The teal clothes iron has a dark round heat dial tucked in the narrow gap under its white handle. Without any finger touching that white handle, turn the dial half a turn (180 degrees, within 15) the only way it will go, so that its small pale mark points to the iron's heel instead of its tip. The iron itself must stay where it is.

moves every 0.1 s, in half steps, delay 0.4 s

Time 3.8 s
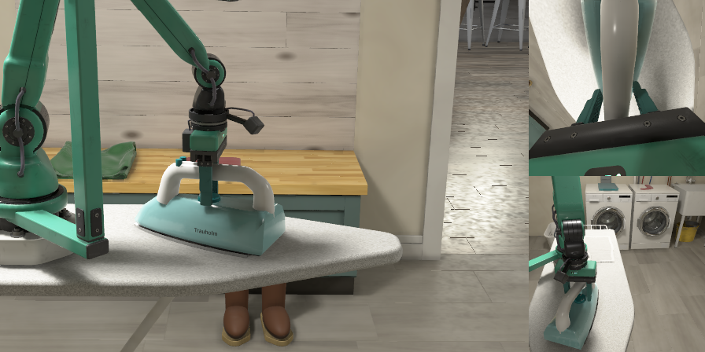C518 R475627621500600500488500401048

R500500500500532500500
R500500500500552500500
R500500500500564500500
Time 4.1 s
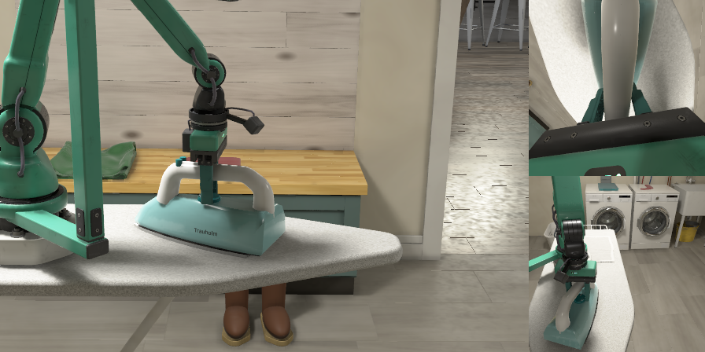C518 R475627621500600500488500401041

R500500500500568500500
R500500500500564500500
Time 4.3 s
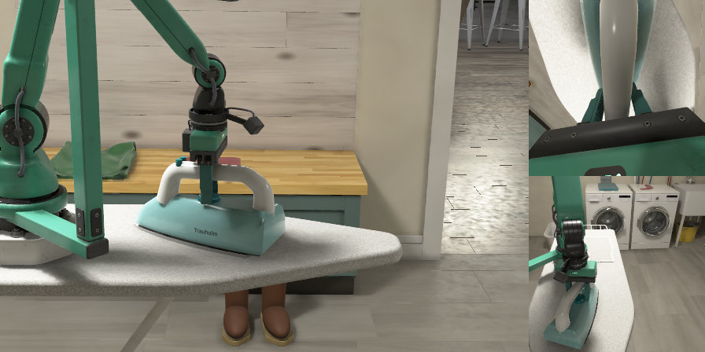C518 R475627621500600500485500401041

R500500500500546500500
R500500500500528500500
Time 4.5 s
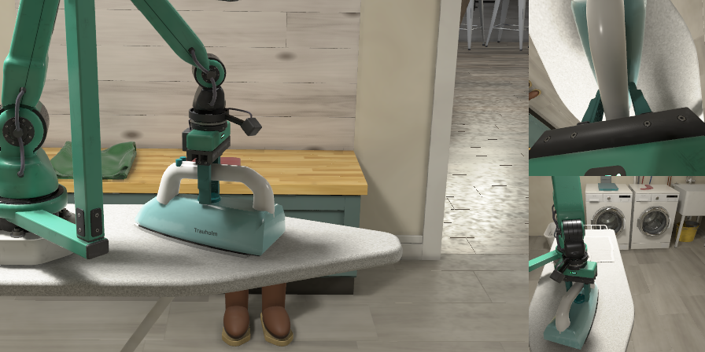C518 R475627621500600500471500404041

hold
hold
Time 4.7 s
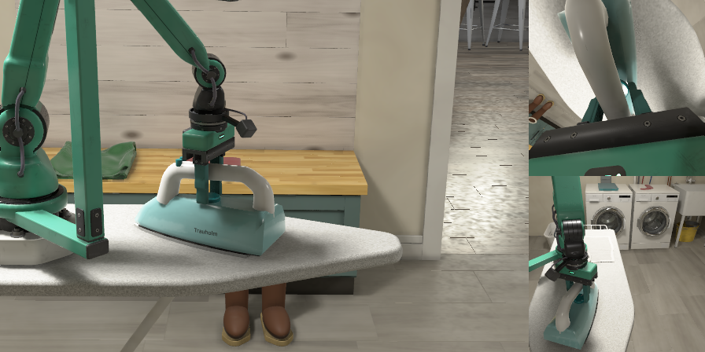C518 R475627621500600500454500411041

hold
hold
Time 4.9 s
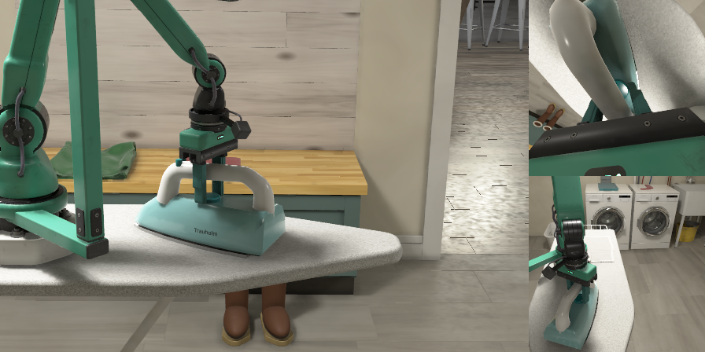C518 R475627621500600500443500418041

R500500500500500500510
R500500500500500500508
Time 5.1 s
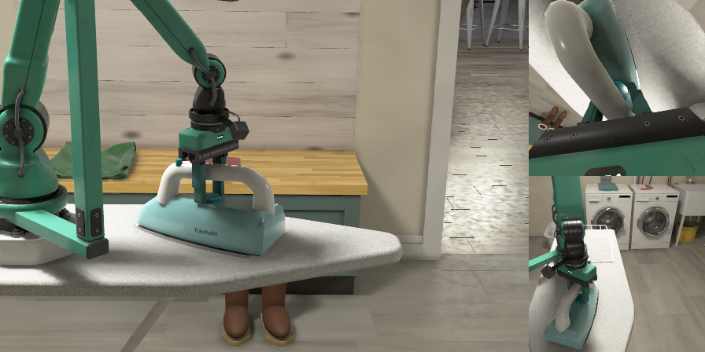C518 R475627621500600500440500420041

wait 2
R500500500500494500500
R500500500500460500500
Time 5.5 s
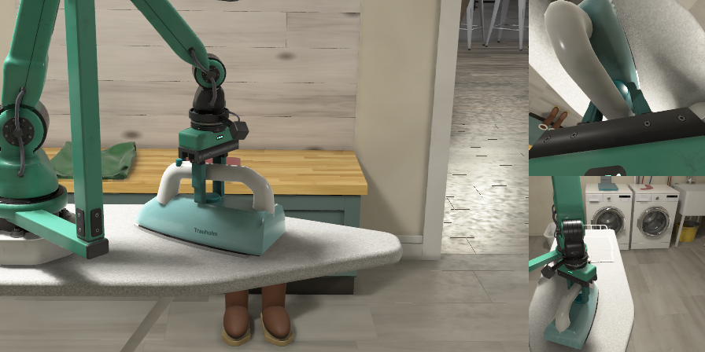C518 R475627621500600500440500420041

R500500500500426500500
R500500500500412500500
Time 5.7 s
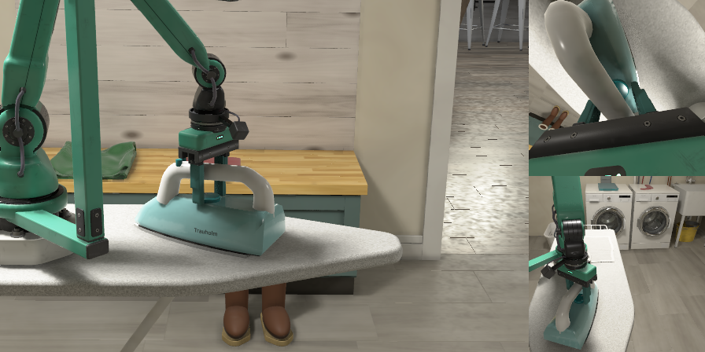C518 R475627621500600500440500420049

R500500500500420500500
R500500500500446500500
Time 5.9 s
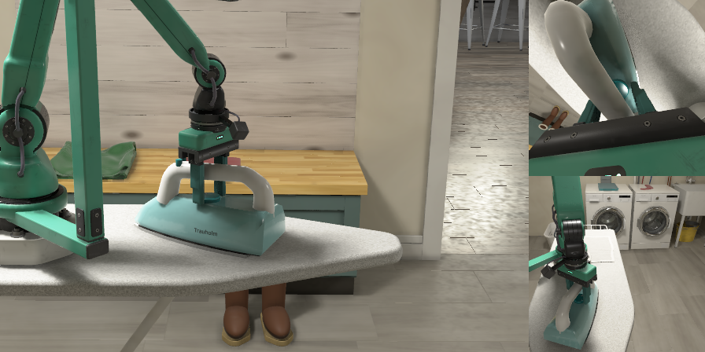C518 R475627621500600500440500420049

R500500500500470500500
hold
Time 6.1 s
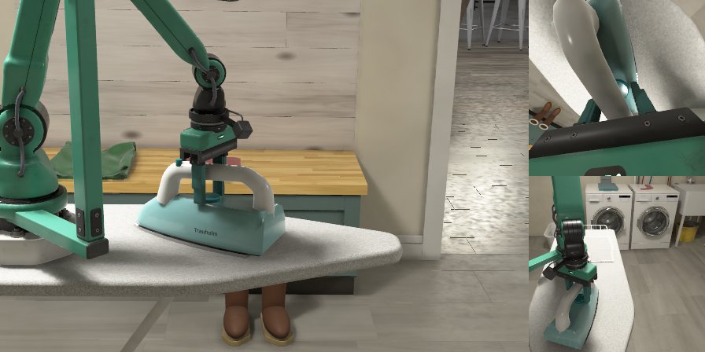C518 R475627621500600500453500412049

R500500500500496500488
hold
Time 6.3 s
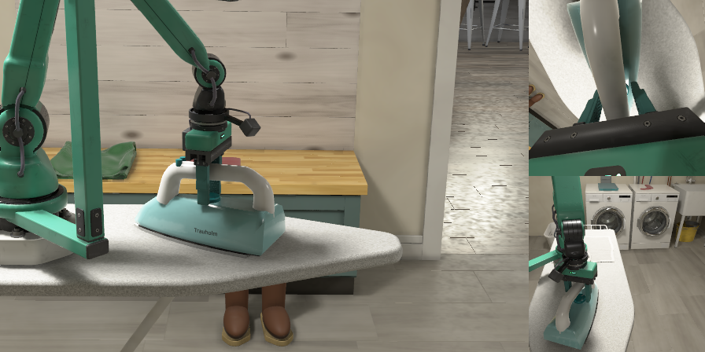C518 R475627621500600500475500403049

hold
hold
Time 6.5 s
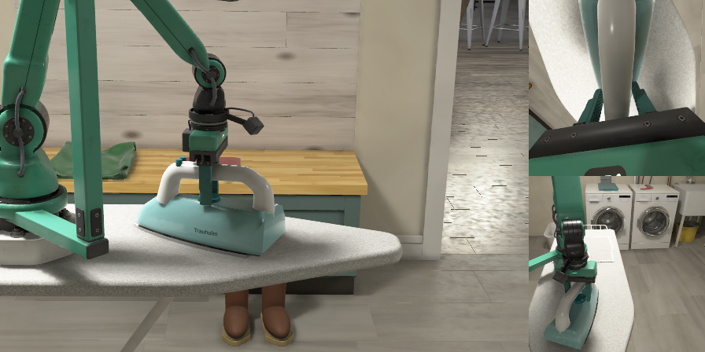C518 R475627621500600500486500401049

R500500500500506500495
R500500500500534500500
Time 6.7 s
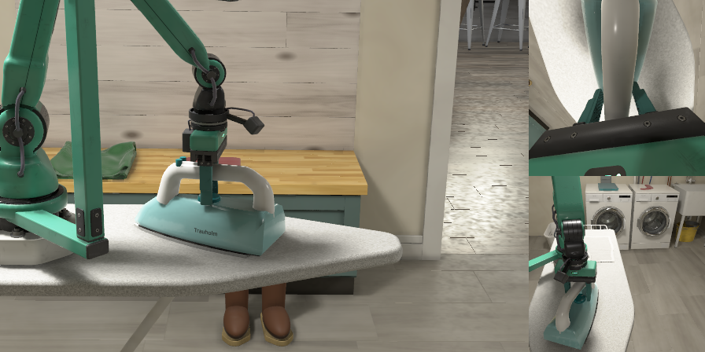C518 R475627621500600500488500401041

R500500500500566500500
R500500500500586500500
R500500500500584500500
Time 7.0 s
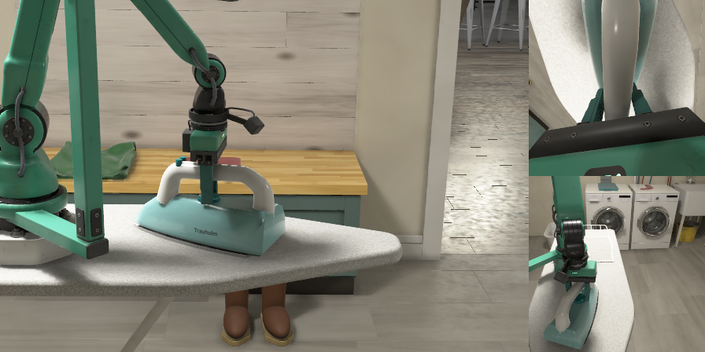C518 R475627621500600500488500401041

R500500500500560500500
R500500500500534500510
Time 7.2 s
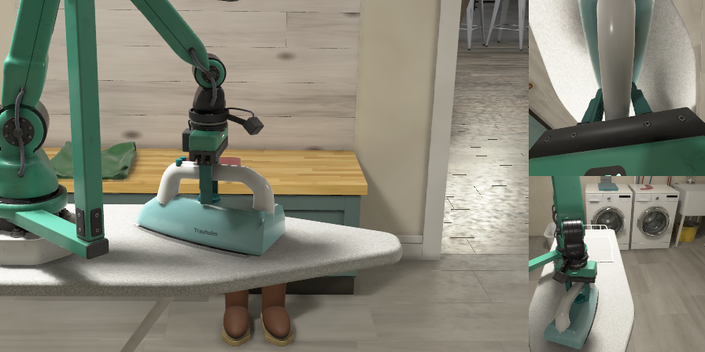C518 R475627621500600500480500402041

R500500500500514500508
hold
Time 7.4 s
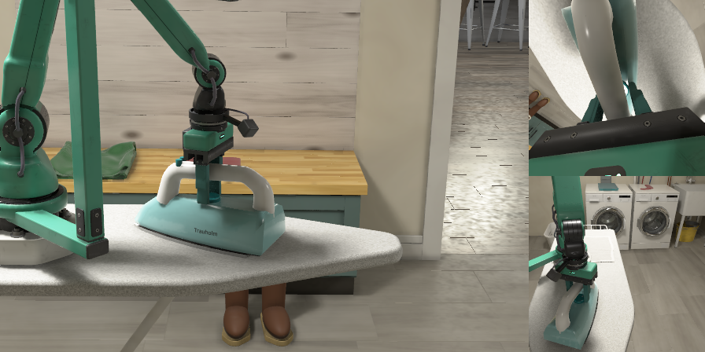C518 R475627621500600500458500409041

hold
R500500500500494500500
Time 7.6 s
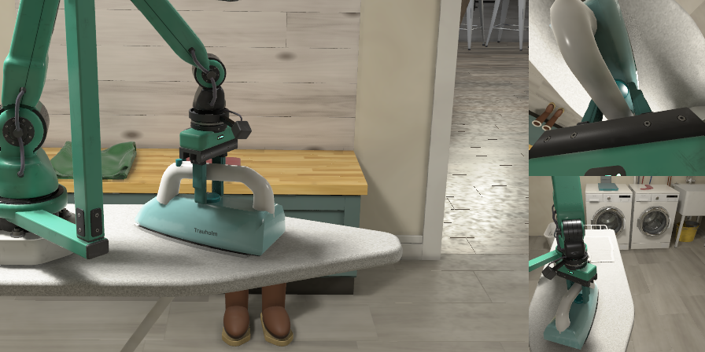C518 R475627621500600500445500416041

R500500500500460500500
R500500500500426500500
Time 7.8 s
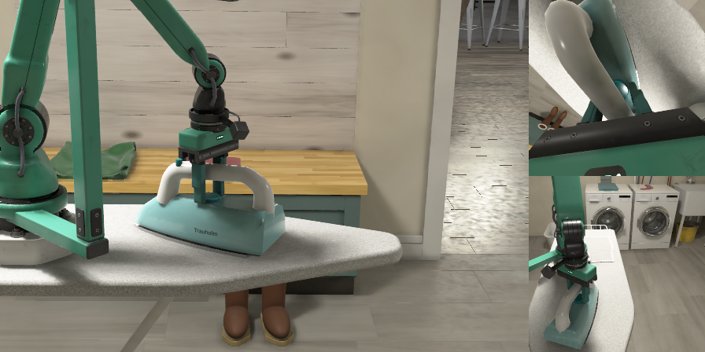C518 R475627621500600500440500420049

R500500500500412500500
R500500500500420500500
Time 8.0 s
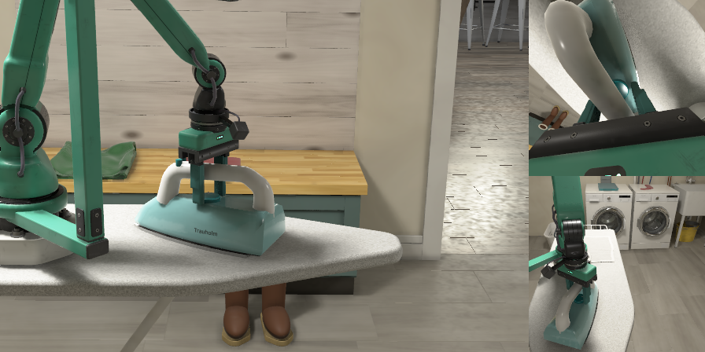C518 R475627621500600500440500420049

R500500500500446500500
R500500500500470500500
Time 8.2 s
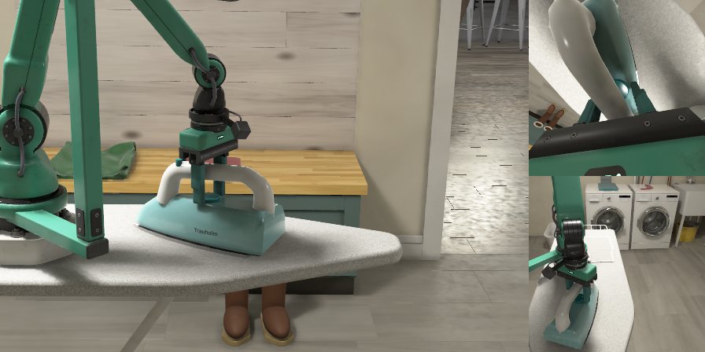C518 R475627621500600500448500415049

hold
R500500500500496500488
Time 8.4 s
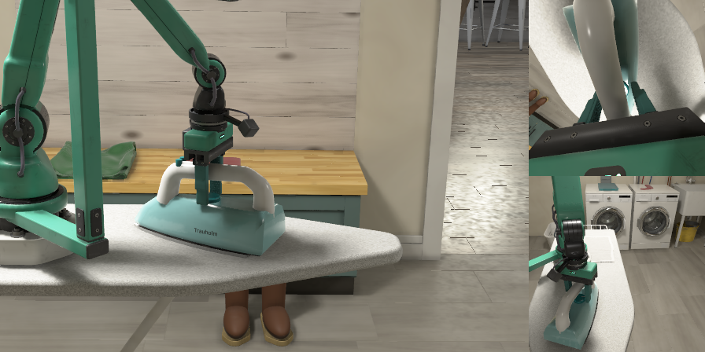C518 R475627621500600500470500404049

hold
hold
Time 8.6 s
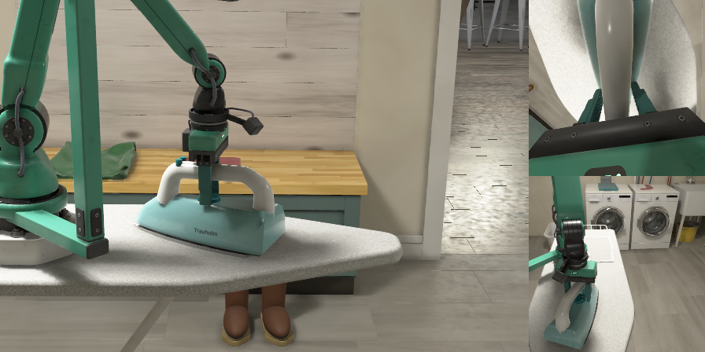C518 R475627621500600500485500401049

hold
R500500500500506500495
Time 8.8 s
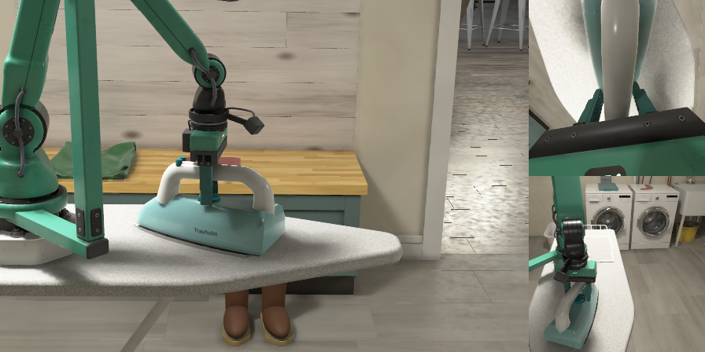C518 R475627621500600500488500401049

R500500500500536500500
R500500500500568500500
R500500500500584500500
R500500500500582500500
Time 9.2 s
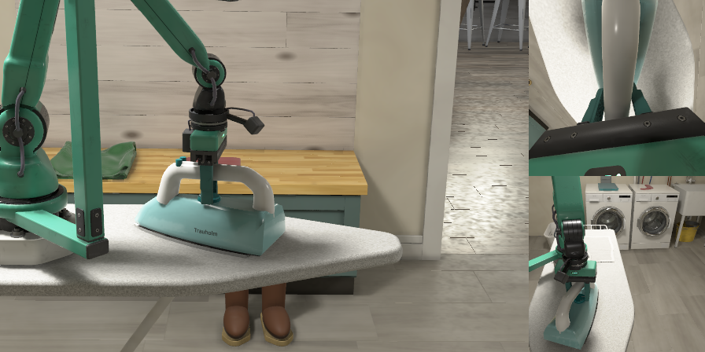C518 R475627621500600500488500401041

R500500500500560500500
R500500500500534500510
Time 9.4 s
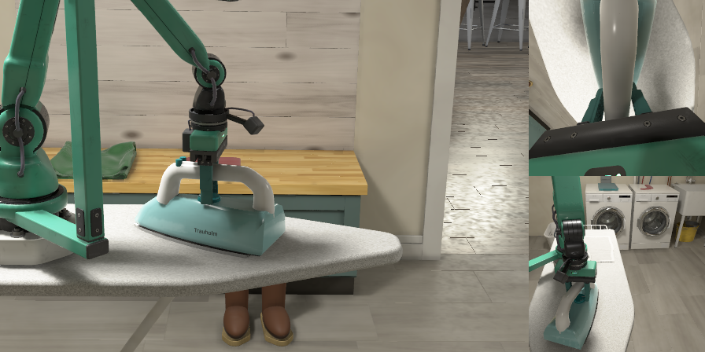C518 R475627621500600500484500401041

R500500500500514500508
hold
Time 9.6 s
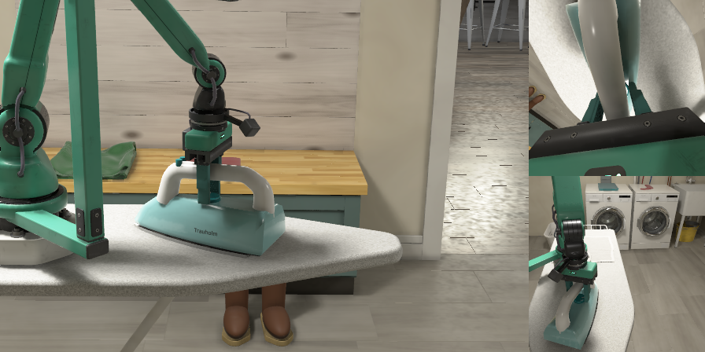C518 R475627621500600500463500407041

hold
R500500500500494500500
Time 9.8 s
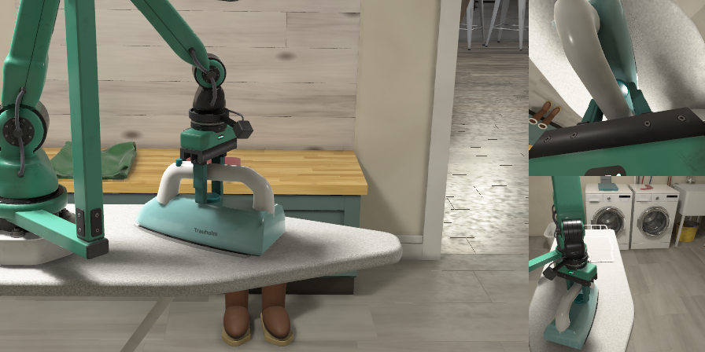C518 R475627621500600500445500416041

R500500500500462500500
R500500500500426500500
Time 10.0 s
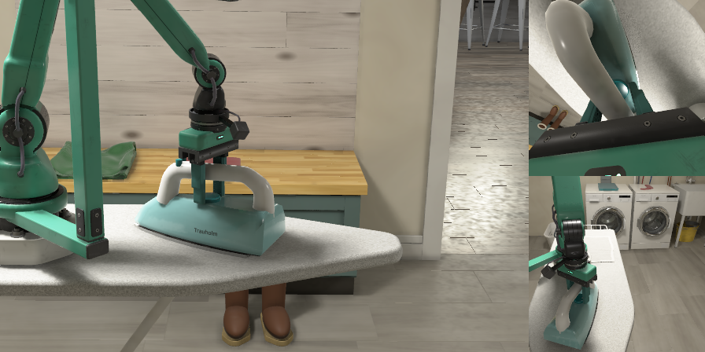C518 R475627621500600500441500420051

R500500500500412500500
R500500500500418500500
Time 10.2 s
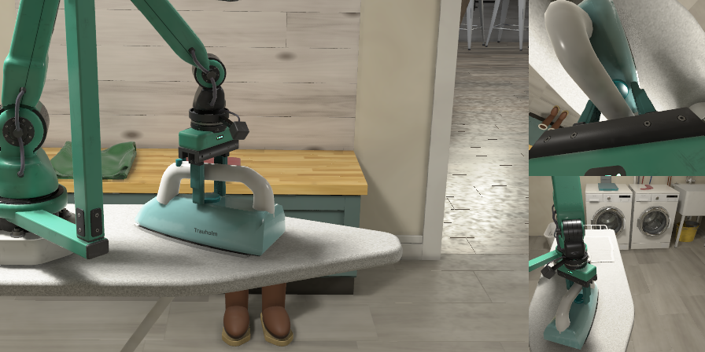C518 R475627621500600500440500420049

R500500500500446500500
R500500500500470500500
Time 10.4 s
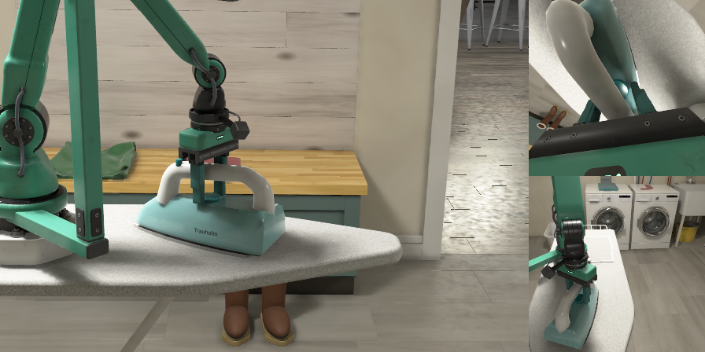C518 R475627621500600500444500417049

hold
R500500500500496500488
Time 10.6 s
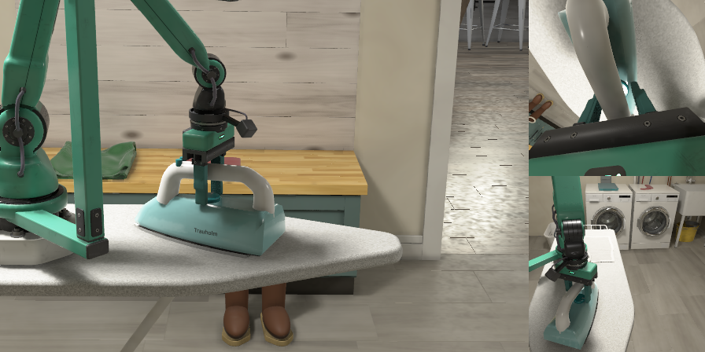C518 R475627621500600500465500406049

hold
hold
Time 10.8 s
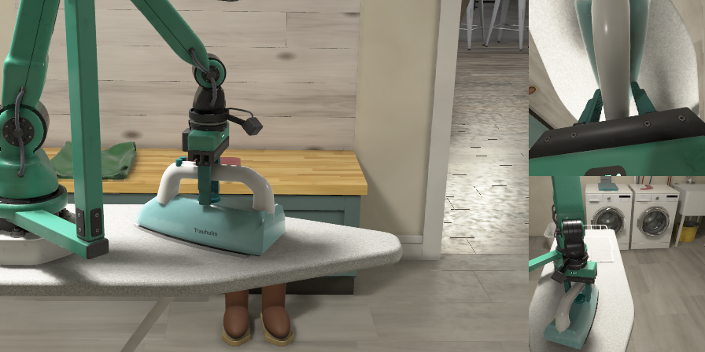C518 R475627621500600500480500402049

hold
R500500500500506500500
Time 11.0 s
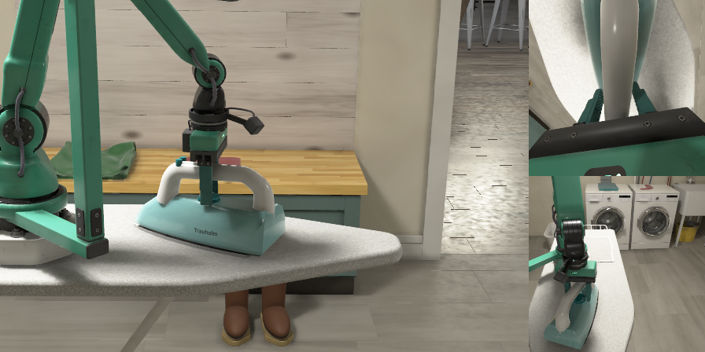C518 R475627621500600500488500401049

R500500500500536500500
R500500500500568500495
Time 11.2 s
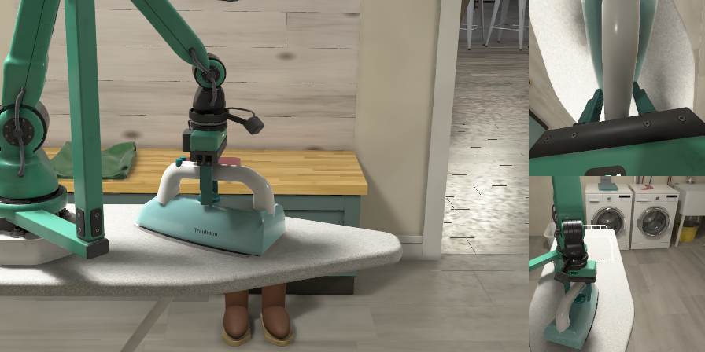C518 R475627621500600500488500401044

R500500500500586500500
R500500500500584500500
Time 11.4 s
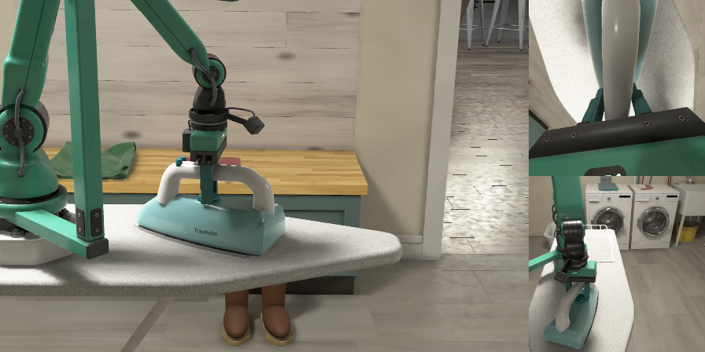C518 R475627621500600500488500401041

R500500500500558500500
R500500500500534500510
